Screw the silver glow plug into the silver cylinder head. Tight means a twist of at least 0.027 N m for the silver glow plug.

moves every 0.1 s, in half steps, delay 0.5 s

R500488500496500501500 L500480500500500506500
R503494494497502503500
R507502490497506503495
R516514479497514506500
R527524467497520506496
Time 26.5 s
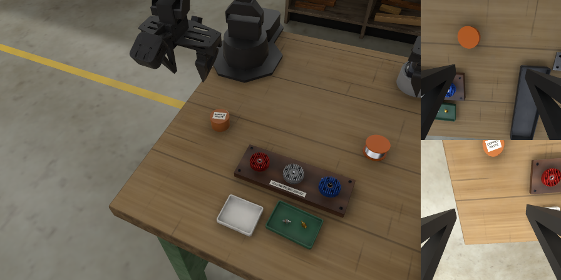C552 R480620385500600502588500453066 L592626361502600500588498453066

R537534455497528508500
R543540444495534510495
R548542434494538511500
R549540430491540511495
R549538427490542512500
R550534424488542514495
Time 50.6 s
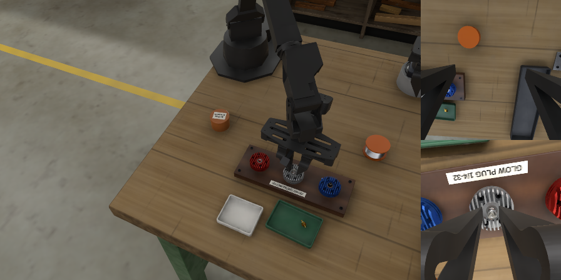C552 R531667357501600501415500553015 L591626361502600500588498453066

hold
hold
R502484493
R500486492496508498500
R500486492496548498500
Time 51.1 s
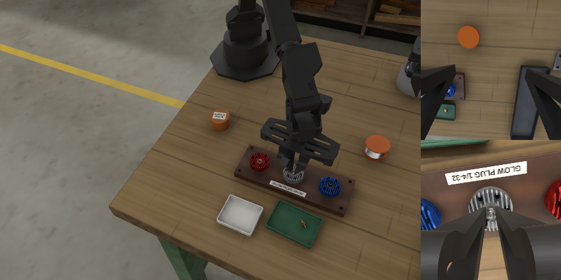C552 R531667357501600501415500553007 L591626361502600500588498453066

R500486492496592498500
R500486492496626498500
R500486492496636498500
R500486492497640500500
R500486492497640500500
R500486492497640500500
R499486493497638500500
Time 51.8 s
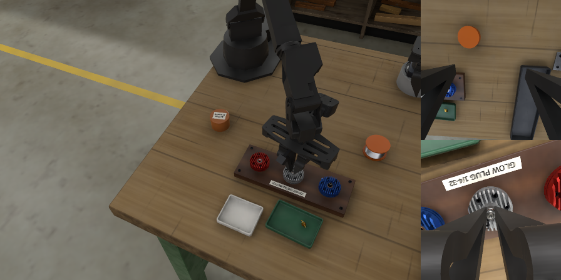C552 R531667357501600501436499577007 L591626361502600500588498453066

R499486493497638500500
R499486493497638500500
R499486493497638500500
R500486494497638500500
R500486494497638500500
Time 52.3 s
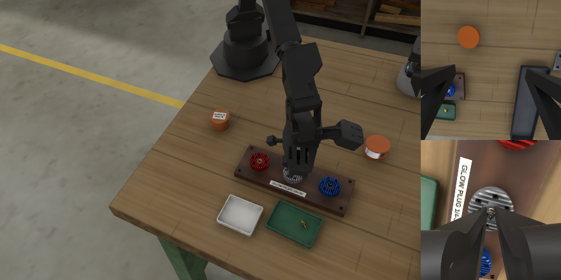C552 R531667357501600501534499594007 L591626361502600500588498453066

R500486494497640500500
R502486493497640500500
R502486493497638500500
R502486493497638500500
R502484493497638500500
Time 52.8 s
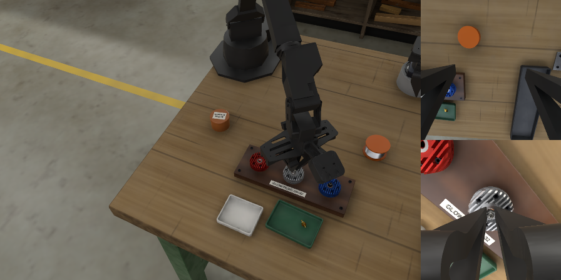C552 R531667357501600501598499520007 L591626361502600500588498453066

R502484493497638500500
R502486493497638500500
R502484493497638500500
R502484493497638500500
R502486493496638498500
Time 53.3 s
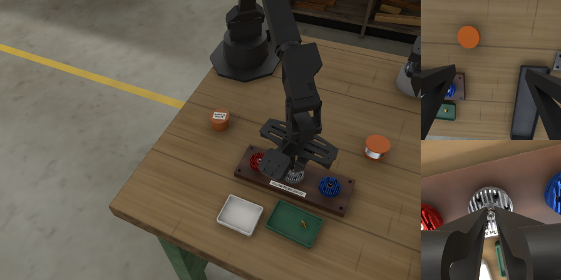C552 R531667357500600501567501425007 L591626361502600500588498453066

R502486493496638498500
R502486493496638498500
R502484493496632498500
R502484493496594498500
hold
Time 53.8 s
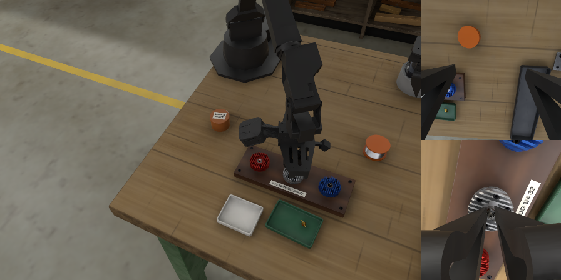C552 R531668357500600501470501405007 L591626361502600500588498453066

hold
hold
hold
R502482493496498498510
hold
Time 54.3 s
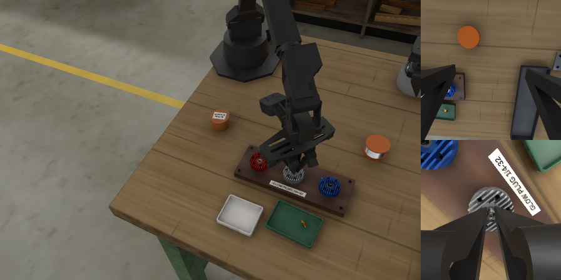C552 R531668357500600501407501464007 L591626361502600500588498453066

hold
hold
R500482492494494500500
R500482492494456500500
R500482492493412498500
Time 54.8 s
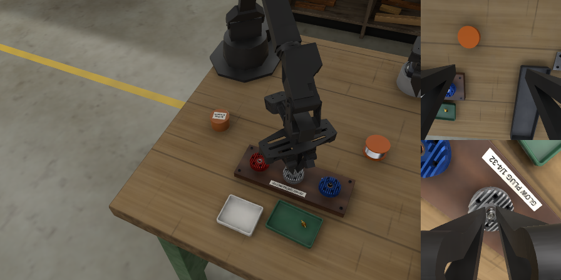C552 R531668358501600502406501465017 L591626361502600500588498453066

R500482492493380498500
R500482492494368497500
R502482493496368498500
R500482492496366498500
R500482492494368500500
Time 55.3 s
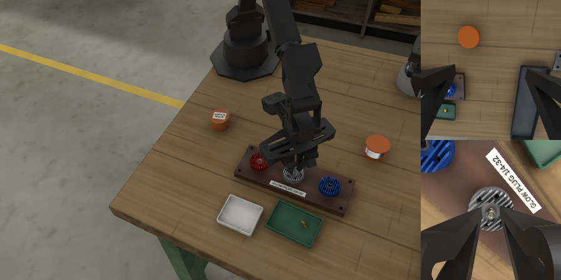C552 R531668358500600502416501446017 L591626361502600500588498453066

R502482490493366498500
R502482490493366498500
R502482490493366498500
R502482490493366498500
R502482490493366498500
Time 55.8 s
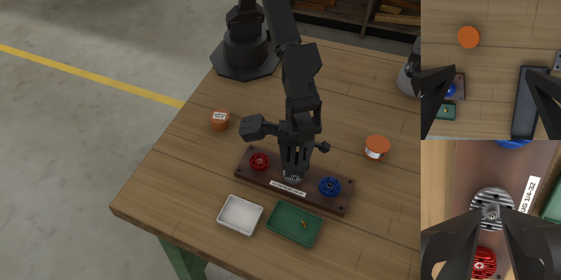C552 R531667358501600502499502400017 L591626361502600500588498453066

R502482490493366498500
R502482490493366498500
R500482492494366500500
R500482492494366500500
R500482492494366500500
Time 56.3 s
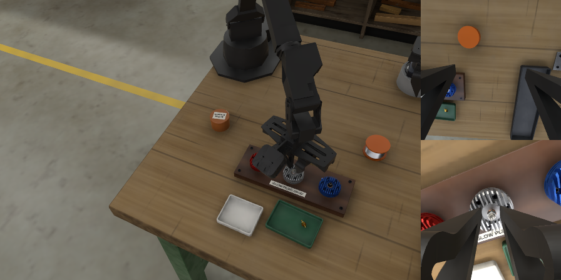C552 R531667358500600502584500446017 L591626361502600500588498453066

R502482490493366498500
R503482492493364498500
R503482492493366498500
R502482493493366498500
R502482493496368498500
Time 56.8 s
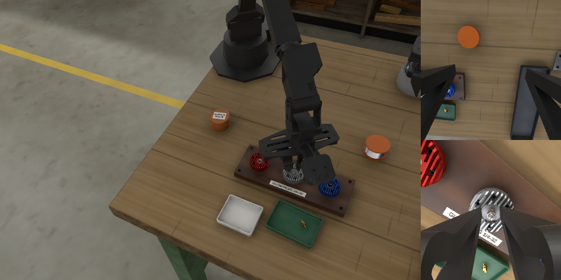C552 R531667358500600501591499541017 L591626361502600500588498453066

R502482493496366498500
R503482494496366498500
R503482492493366498500
R503482492493374498500
R503482492493412498500
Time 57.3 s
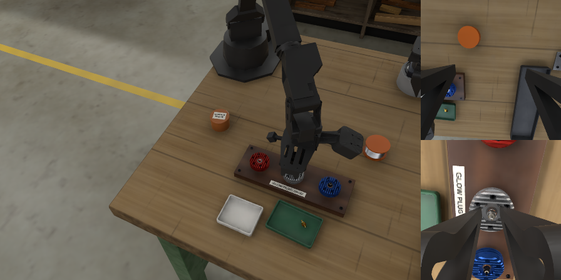C552 R531667357500600501514499599017 L591626361502600500588498453066

R502482493496454498500
hold
R502482493496496498500
hold
R503482492494500497483
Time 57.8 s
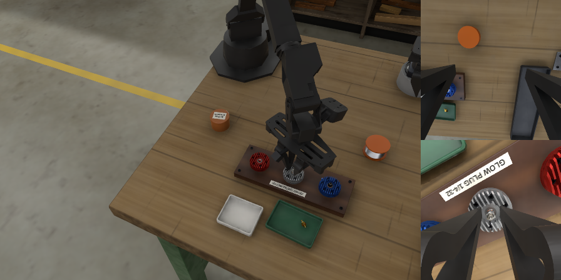C552 R531667357500600501429499570017 L591626361502600500588498453066

hold
hold
R500482492494500500500
hold
R500484492
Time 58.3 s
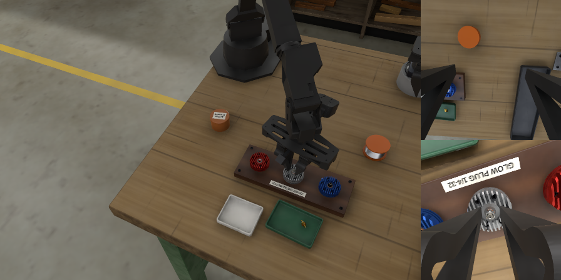C552 R531667357500600502424499565014 L591626361502600500588498453066

R500486492494508500500
R500486492494546500500
R500486492494588500500
R500486492496620498500
R500486492496630498500
R500486492496634498500
R500486492496636498500
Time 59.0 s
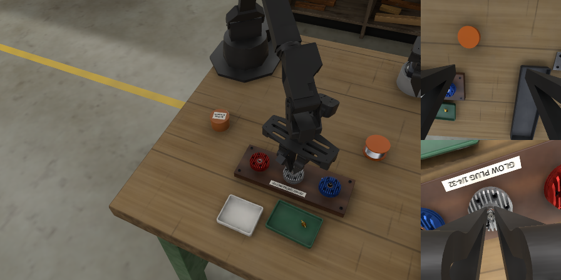C552 R531667357501600501426500567007 L591626361502600500588498453066

R500486492497636500500
R500486492497636500500
R500486492497636500500
R500486492497634500500
R500486492497634500500
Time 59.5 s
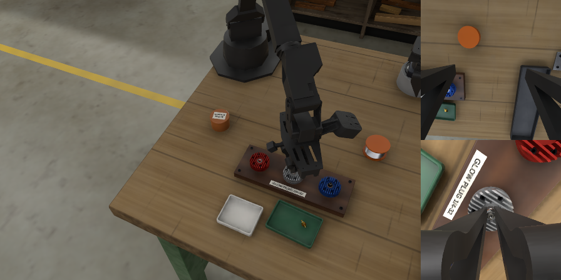C552 R531667357501600501505499600007 L591626361502600500588498453066

R502486493497634500500
R502486493497634500500
R502486493497634500500
R502486493497634500500
R502484493497634500500
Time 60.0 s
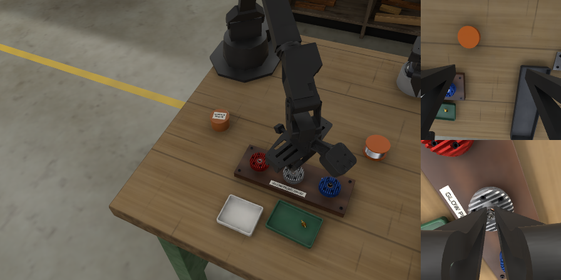C552 R531667357501600501582499557007 L591626361502600500588498453066

R502484493497634500500
R502486493497634500500
R502486493497634500500
R502486493497634500500
R502486493497634500500
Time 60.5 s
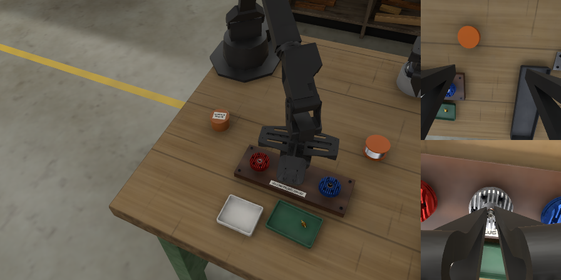C552 R531668357501600501588500452007 L591626361502600500588498453066

R502484493497634500500
R500484492496634498500
R500484492496636498500
R500484492496636498500
R500484492496628498500
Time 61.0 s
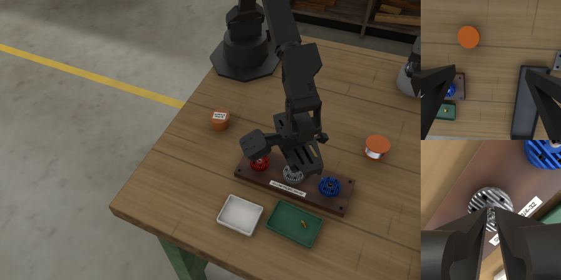C552 R531668357500600501507501400007 L591626361502600500588498453066

R500484492496590498500
R500484492496548498500
hold
hold
R500482492
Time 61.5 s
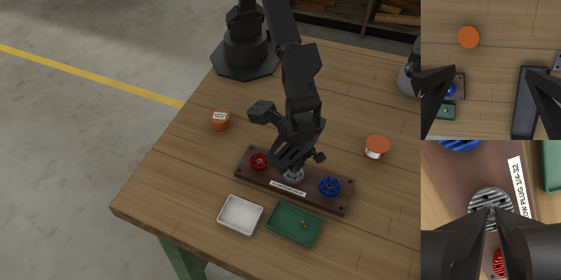C552 R531668357501600501420501440007 L591626361502600500588498453066

R500482492494500500510
hold
hold
hold
R500480492494492500500
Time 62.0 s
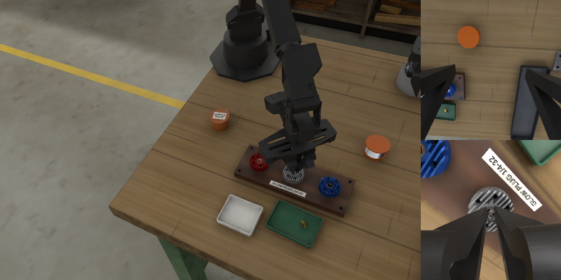C552 R531668357501600502406501466007 L591626361502600500588498453066

R500480492494454500500
R503480492493412498500
R503480492493380498500
R503480492493370498500
R503480492493366498500
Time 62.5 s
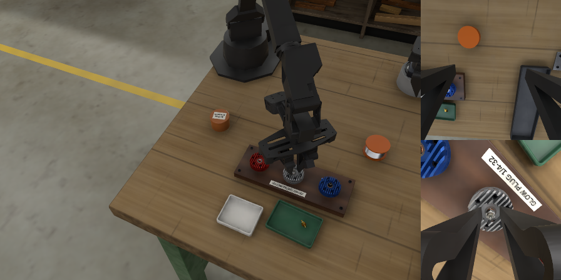C552 R531668357501600502406501465017 L591626361502600500588498453066

R503480492493366498500
R503480492494366500500
R503480492494366500500
R503480492494364500500
R503480492494364500500
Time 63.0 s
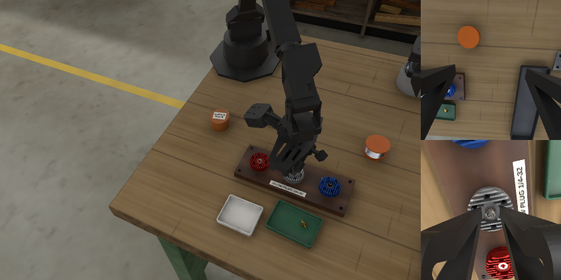C552 R531668357500600501460501409017 L591626361502600500588498453066

R503480492493364498500
R503480492493366498500
R503480492493366498500
R503480492493366498500
R502480493494366500500
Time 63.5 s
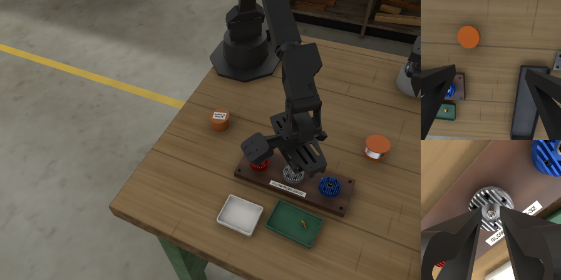C552 R531668357500600501556501417017 L591626361502600500588498453066

R502480493494364500500
R502482493494366500500
R505482493493366498500
R505482493494366497500
R505482493494364497500
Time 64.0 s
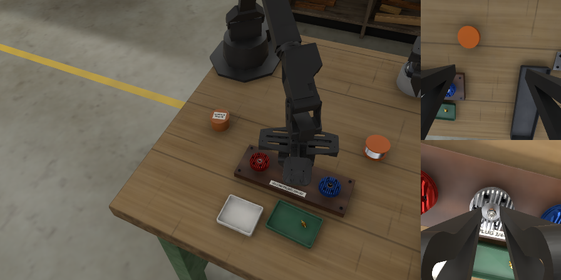C552 R531668357500600501600500502017 L591626361502600500588498453066

R503482494494364500500
R502482493494366500500
R502482493494366500500
R502482493494366500500
R502482493494366500500
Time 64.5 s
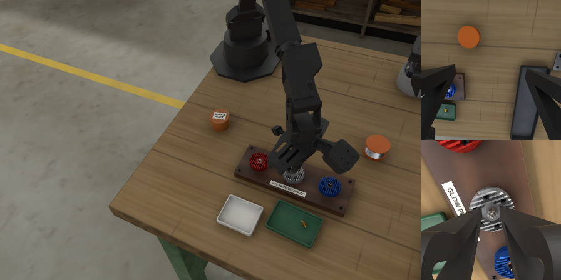C552 R531668357501600501552499586017 L591626361502600500588498453066

R502482493493374498500
R502482493496410498500
hold
R502482493496486498500
hold
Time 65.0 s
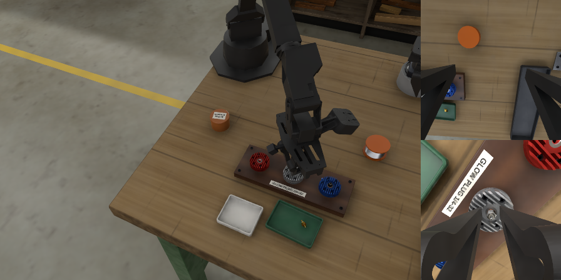C552 R531668357500600501455499589017 L591626361502600500588498453066

R503482492493498498483
hold
hold
R502482493496500498500
hold
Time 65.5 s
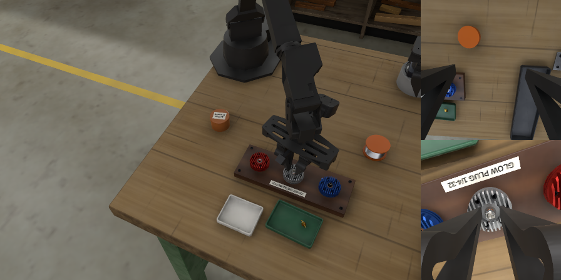C552 R531668357500600502424499565017 L591626361502600500588498453066

R502484493
R502484493496508498500
R502486493496546498500
R502486493496590498500
R502486493496622498500
R502484493496632498500
R502484493496634498500
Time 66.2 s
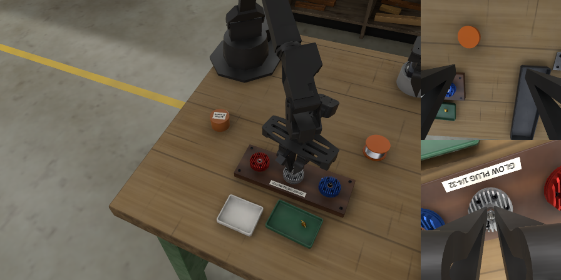C552 R531668357500600501424500565007 L591626361502600500588498453066

R502484493496636498500
R502484493496636498500
R502484493496636498500
R502484493494634500500
R502484493494634500500
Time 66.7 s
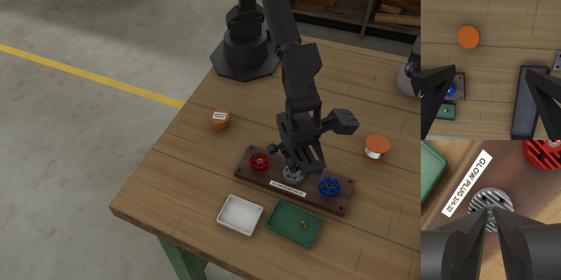C552 R531668357500600501485499599007 L591626361502600500588498453066

R500484492494634500500
R500484492496634498500
R500484492496634498500
R500484492496634498500
R500484492496636498500
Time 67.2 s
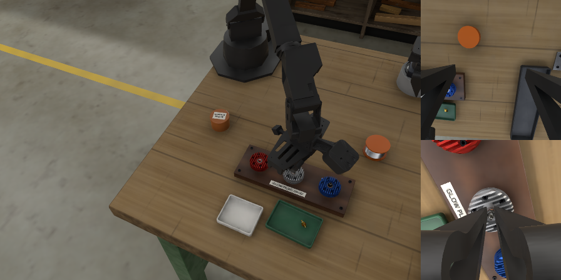C552 R531668357500600501582499558007 L591626361502600500588498453066

R500484492496636498500
R500484492496636498500
R500484492497636500500
R500484492497636500500
R500484492497636500500
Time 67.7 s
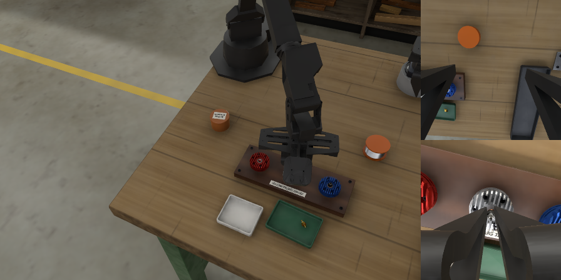C552 R531668357500600501593500462007 L591626361502600500588498453066

R500484492497634500500
R500484492497634500500
R500484492496634498500
R500484492496636498500
R500484492496636498500
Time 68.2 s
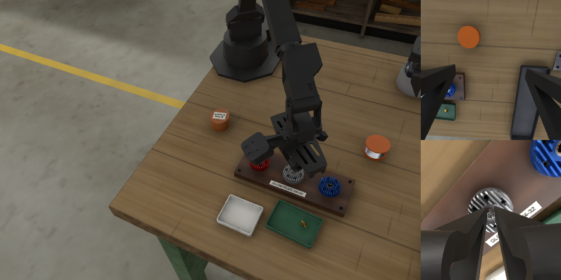C552 R531668357501600501527501404007 L591626361502600500588498453066

R500484492496628498500
R500484492496590498500
R500484492496548498500
hold
hold
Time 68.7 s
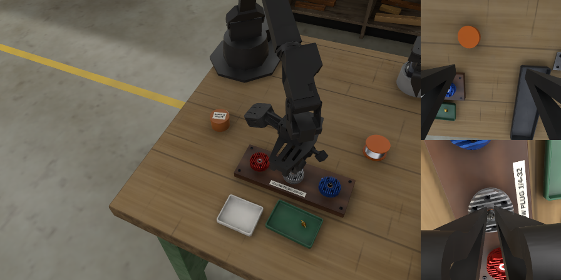C552 R531668357501600501426501433007 L591626361502600500588498453066

R502482493
R502480493496500498510
hold
hold
hold
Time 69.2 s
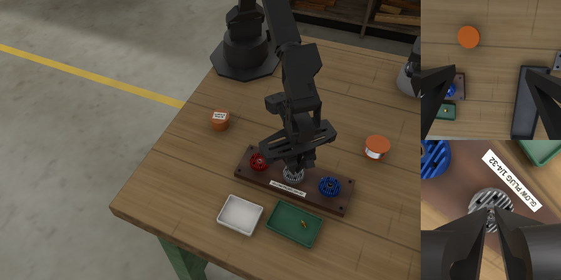C552 R531668357501600501406501466007 L591626361502600500588498453066

R500480492494492500500
R500480492494454500500
R500480492493412498500
R502480490493380498500
R502480490493368498500
R502480490493366498500
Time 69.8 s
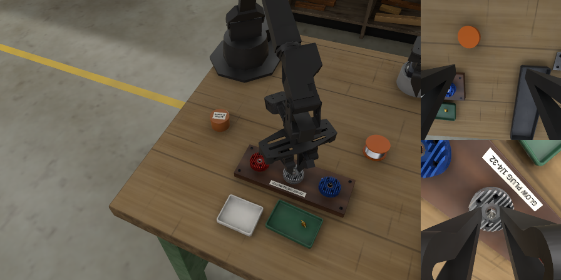C552 R531668358501600502406501466017 L591626361502600500588498453066

R502480490493366498500
R502480490493366498500
R502480490494366500500
R502480490494366500500
R502482490494366500500
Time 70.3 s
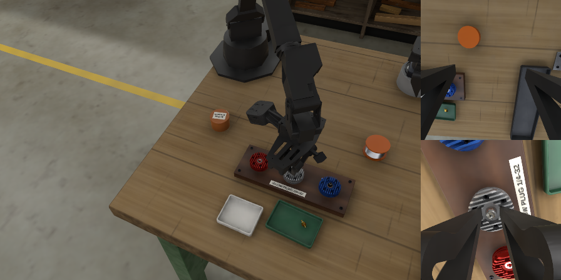C552 R531668357501600502451502413017 L591626361502600500588498453066

R502482490493366498500
R502482490493366498500
R502482490493366498500
R502482490493366498500
R503482492493366498500
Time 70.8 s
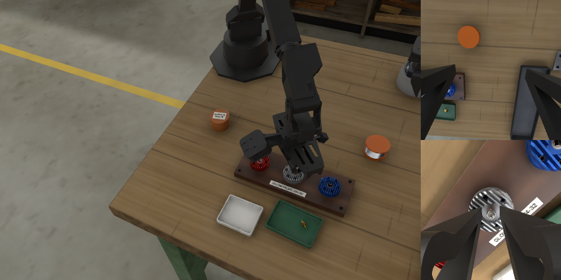C552 R531668358500600502547501412017 L591626361502600500588498453066

R503482492493366498500
R503482492494366500500
R502482493494366500500
R502482493494366500500
R503482492493366498500
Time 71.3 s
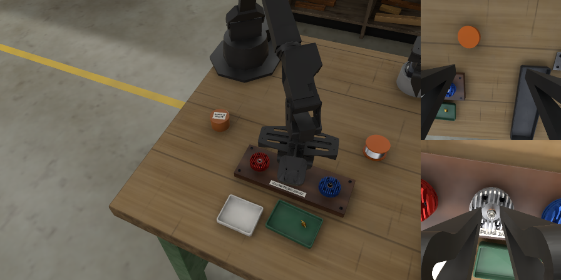C552 R531668357500600501600500493017 L591626361502600500588498453066

R503482492493364498500
R503482492493366498500
R502480493494366500500
R502480493494366500500
R502482493494364500500
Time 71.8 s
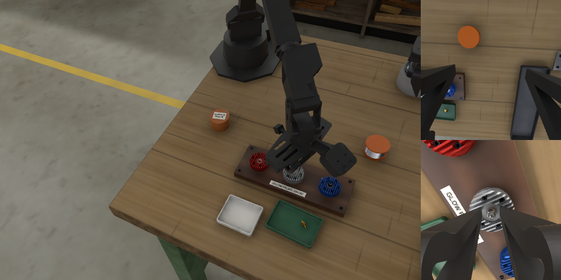C552 R531668357500600501560499580017 L591626361502600500588498453066

R502482493494372500500
R502482493496410498500
R502482493496454498500
hold
R502482493
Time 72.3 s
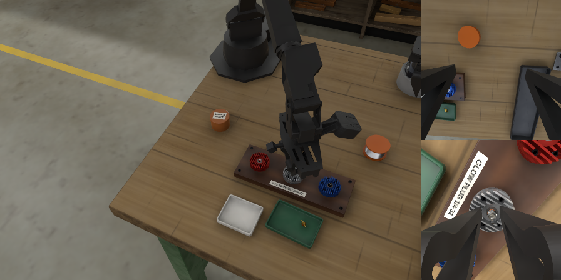C552 R531668357500600501475499597017 L591626361502600500588498453066

R502482493494500497483
hold
hold
R500482492494500500500
R502482493
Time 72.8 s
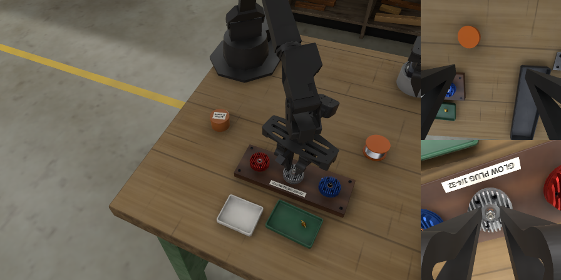C552 R531668357500600501424499565017 L591626361502600500588498453066

hold
R502484493494508500500
R502484493494544500500
R502484493496588498500
R502484493496620498500
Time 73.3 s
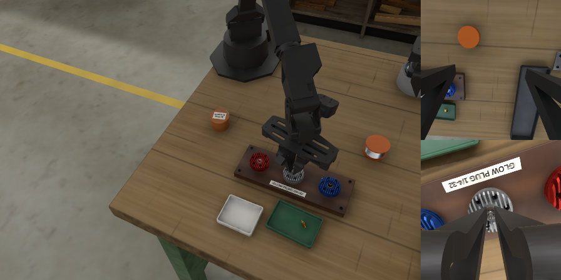C552 R531668357501600501424500565007 L591626361502600500588498453066

R503484494496632498500
R505484493496634498500
R505484493496634498500
R505484493494634500500
R505484490494634500500
R505484490494636500500
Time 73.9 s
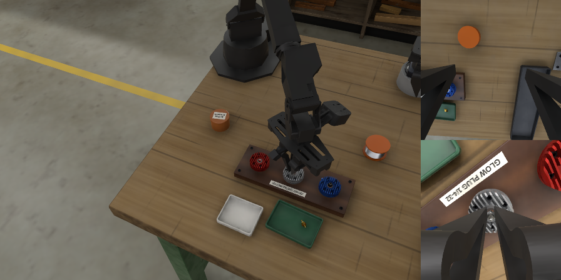C552 R531668357501600501465499594007 L591626361502600500588498453066

R505484490494634500500
R503484489494634500500
R503484489494634500500
R503484489494634500500
R500484489494636500500
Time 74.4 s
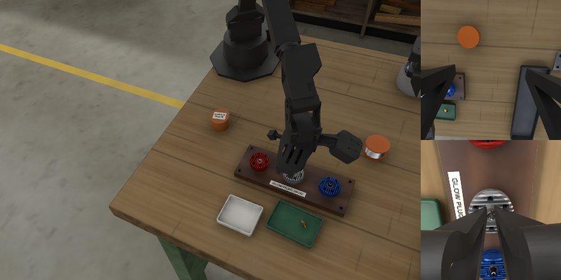C552 R531668358500600502561498579007 L591626361502600500588498453066

R500484489494636500500
R500484489494636500500
R500484489494634500500
R499484490496634498500
R499484490496636498500
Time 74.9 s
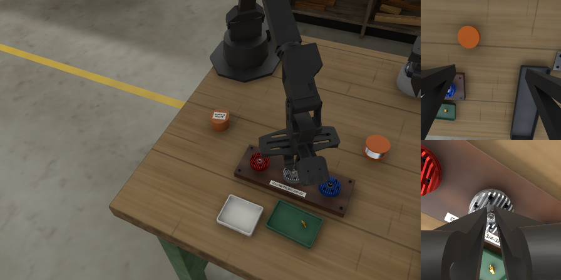C552 R531668358500600502600500491007 L591626361502600500588498453066

R499484490496636498500
R499484490496638498500
R497484491496636498500
R497484491497636500500
R497484491497634500500
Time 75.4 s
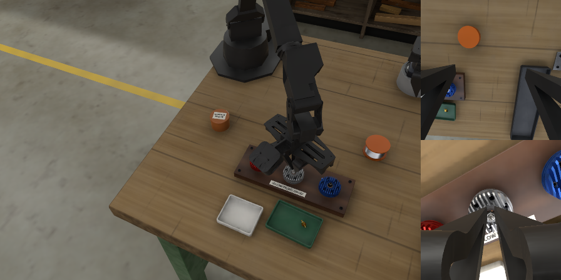C552 R531668358500600501547501412007 L591626361502600500588498453066

R499484493497634500500
R499482493497628500500
R499482493497592500500
hold
R500482494
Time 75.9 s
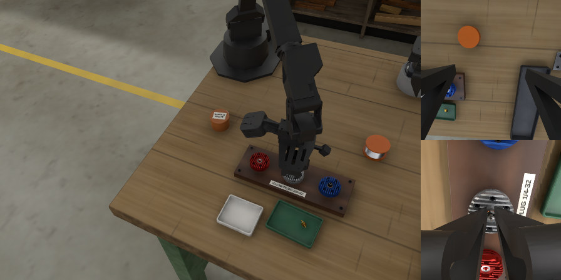C552 R531668357501600501449501414007 L591626361502600500588498453066

R500482494496504498500
hold
hold
R500482494496500498510
R500482494496500498505
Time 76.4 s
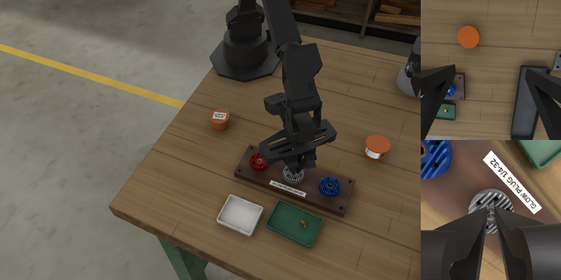C552 R531668357501600501406501466007 L591626361502600500588498453066

R499478496
R499472499
hold
R497470497493500498505
R497470497493500498500
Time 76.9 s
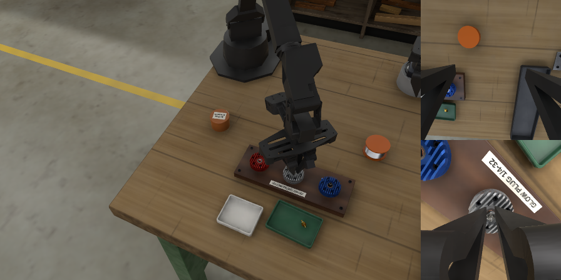C552 R531668357501600501406501466016 L591626361502600500588498453066

hold
hold
R500474494
R500478492
R503482489494494500500
